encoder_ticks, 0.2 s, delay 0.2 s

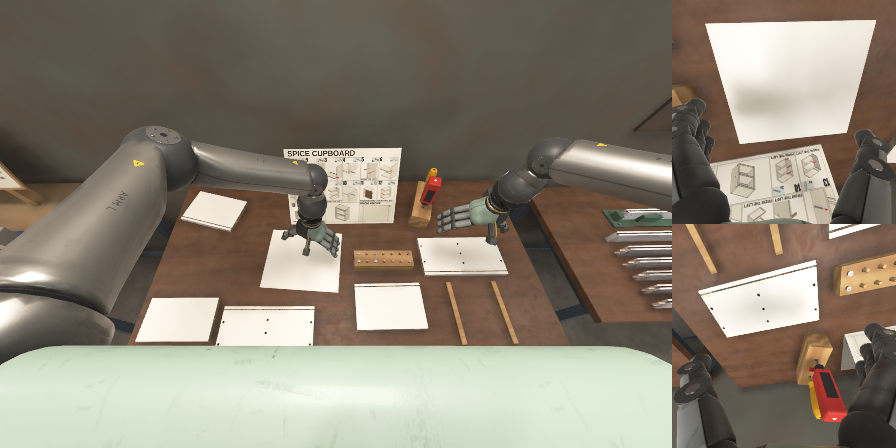R joints 91 64 -115 101 -61 -11 43, 513 -405 225, 15 -5 -99, 13 99 -3, 126, tips 0 -92 134, 23 90 136, 0 90 136, -23 90 136. L joints 81 11 -120 80 -63 -7 60, 512 85 124, 3 11 -99, 18 98 11, 126, tips 0 90 135, 23 -89 137, 0 -89 137, -23 -89 137. Torso joints 922. Base. Head 0 57. Camera 126 -2 855, 54 0 -84, 0 -100 0
3085,2776,744,3199,1352,1919,2538,126,0,-92,134,23,90,136,0,90,136,-23,90,136,2968,2169,687,2958,1332,1965,2736,126,0,90,135,23,-89,137,0,-89,137,-23,-89,137,922,0,0,2048,2049,2700

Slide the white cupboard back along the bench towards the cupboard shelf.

3187,2785,739,3301,1273,1917,2287,126,0,-93,133,23,91,136,0,90,136,-23,91,135,2920,2101,695,2849,1331,1981,2781,126,0,90,135,23,-89,137,0,-89,137,-23,-89,137,921,0,0,2048,2049,2700
